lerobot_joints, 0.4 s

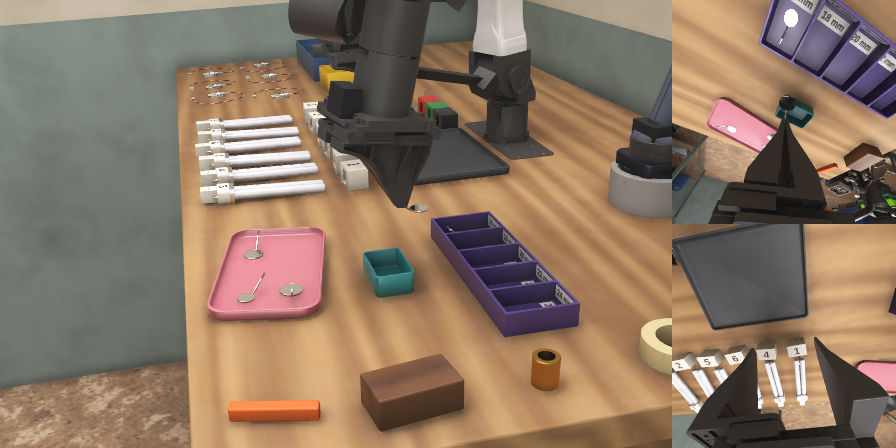R joints 23 2 104 75 89 19, 268 -195 117, -3 0 -100, -5 100 0, 75. L joints 35 14 96 59 95 50, 337 83 83, 19 -3 -98, -25 96 -8, 1. Camera 529 770 368, -16 -90 -40, -98 20 -5
{"right_j1.pos": 22.5, "right_j2.pos": 1.7, "right_j3.pos": 104.2, "right_j4.pos": 75.5, "right_j5.pos": 89.3, "right_j6.pos": 19.4, "right_grip.pos": 100, "left_j1.pos": 35.0, "left_j2.pos": 14.3, "left_j3.pos": 96.3, "left_j4.pos": 59.2, "left_j5.pos": 95.0, "left_j6.pos": 49.7, "left_grip.pos": 1}

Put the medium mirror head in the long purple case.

{"right_j1.pos": 22.5, "right_j2.pos": 1.7, "right_j3.pos": 104.2, "right_j4.pos": 75.5, "right_j5.pos": 89.2, "right_j6.pos": 19.4, "right_grip.pos": 100, "left_j1.pos": 35.7, "left_j2.pos": -0.1, "left_j3.pos": 115.3, "left_j4.pos": 54.0, "left_j5.pos": 92.1, "left_j6.pos": 34.4, "left_grip.pos": 0}
